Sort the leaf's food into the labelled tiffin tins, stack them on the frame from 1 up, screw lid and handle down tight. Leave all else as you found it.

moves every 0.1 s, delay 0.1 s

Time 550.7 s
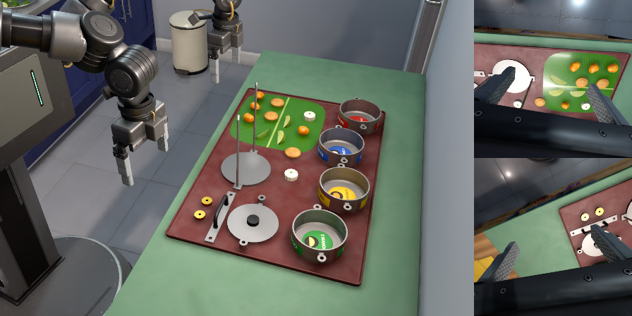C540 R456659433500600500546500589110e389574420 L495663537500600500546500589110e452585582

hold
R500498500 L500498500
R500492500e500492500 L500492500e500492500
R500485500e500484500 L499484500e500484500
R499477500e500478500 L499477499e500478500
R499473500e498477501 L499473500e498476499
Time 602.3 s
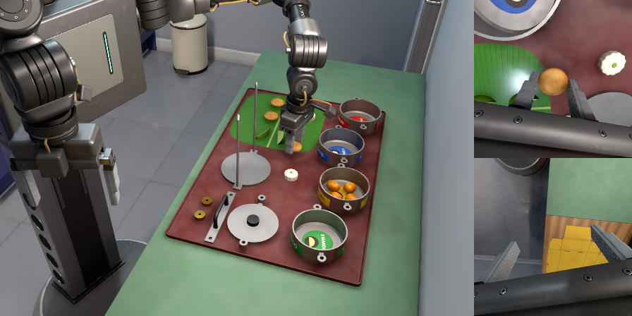C540 R440629378500600500600500502110e378546369 L544704511500600500444500417043e536609567

L537470524500486500500
L545481529501483500500
L549489530501482499500
L550494531500481498500e498496503
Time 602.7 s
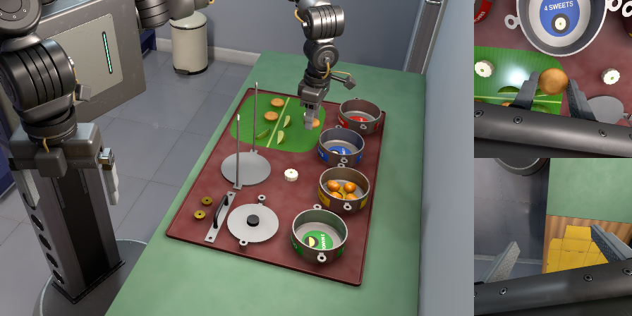C540 R440629379500600500600500502110e378546369 L560692521500600500463500407043e533606573

L549498532500481498500
L550500533500481498500
L550502532500482498500
L550503531501482498500
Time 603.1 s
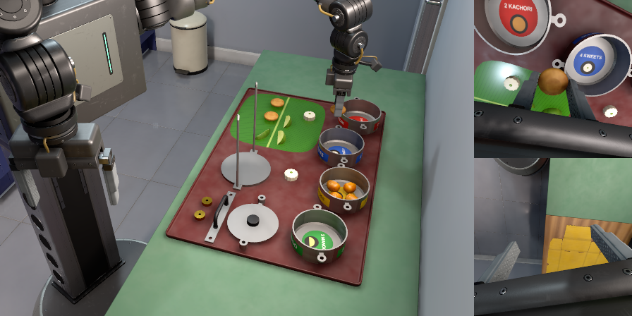C540 R440629378500600500600500502110e377546369 L580691534502600499489500401043e534606570

L549505531501482499500
L544507527500484499500
L536509522500487498500
L523510514501492498500
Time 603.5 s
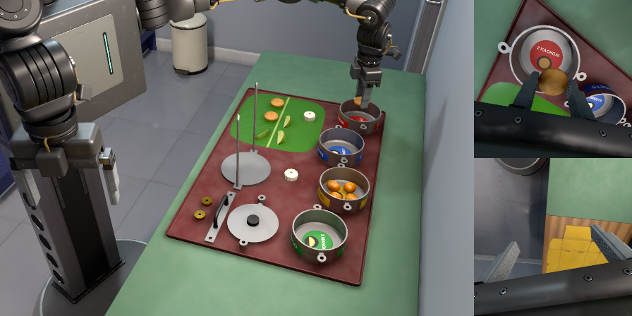C540 R440629378500600500600500502110e377546369 L599693546502600499512499401043e539610556

L510510506501496499500
L503507501
hold
hold
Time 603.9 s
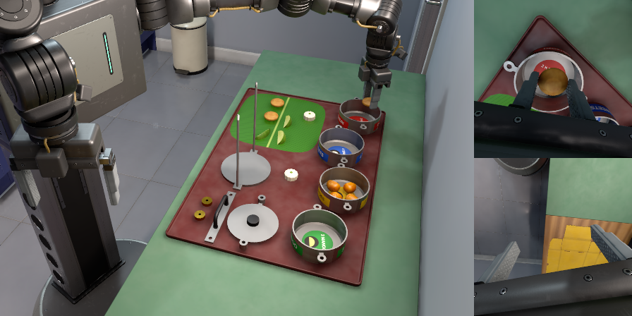C540 R440629378500600500600500502110e378546369 L603696549503600500518499402043e540613552

L500500500
hold
L500504500
L500511501500501499500
L501519501
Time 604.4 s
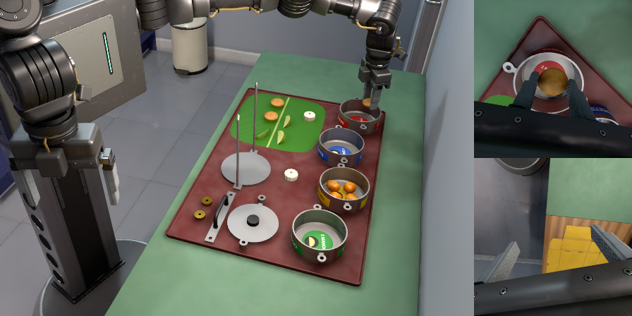C540 R440629378500600500600500502110e378546369 L603698549504600500518500402043e540614552

L501526501
L501528500
L500525500
L500518500
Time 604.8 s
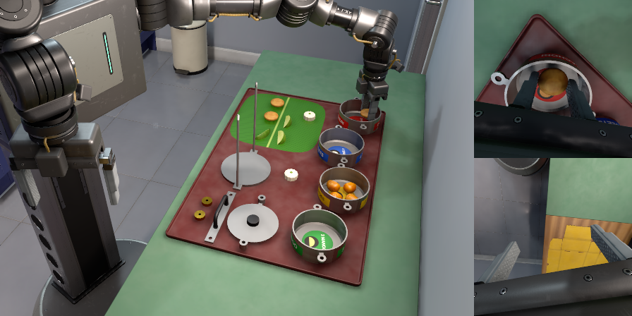C540 R440629378500600500600500502110e378546369 L603709549504600500517500401043e540621550

L500511500
L500506500500500500508
hold
hold
